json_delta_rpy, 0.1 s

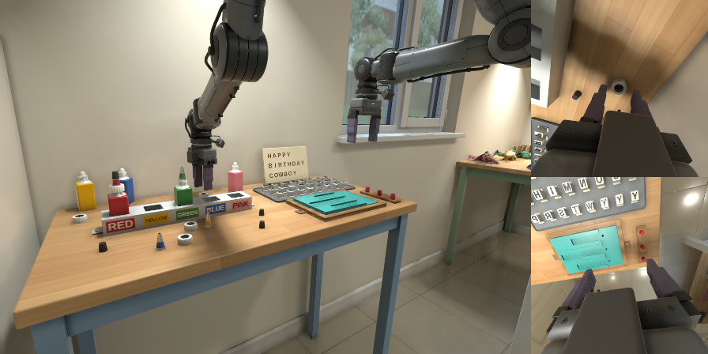R 219 -250 205, 0 0 -100, 0 -100 0, 94. L 476 202 45, 0 0 -100, 97 26 0, 45. Base. Camera -357 476 269, 83 -51 -22, -52 -85 2

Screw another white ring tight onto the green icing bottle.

{"left": {"position": {"x": 0.1, "y": 0.1, "z": -11.0}}}
